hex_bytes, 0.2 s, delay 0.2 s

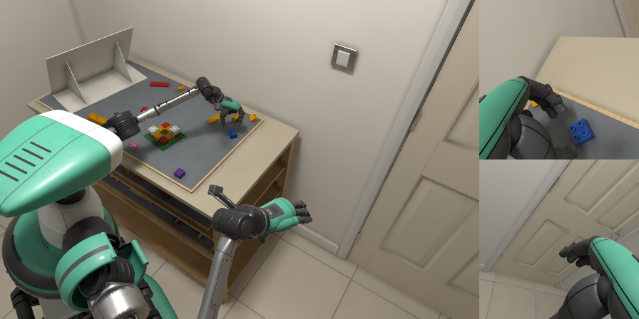R 114 741 482, 22 96 16, 78 -27 56, 96, tips 15 -12 123, 21 106 124, 4 106 125, -13 107 122, -28 104 102. L -15 983 1140, -1 100 0, -94 -1 -35, 43, tips 14 -18 124, 24 -75 126, 6 -76 125, -10 -40 66, -21 -39 60. Base. Camera 1071, 1 73 69, 100 -2 0

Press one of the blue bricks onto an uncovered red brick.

8008008008008008000008008008008008008008008008008008008008008008008078028068008008008ED800800800800800800800800800800800800800800800800800800
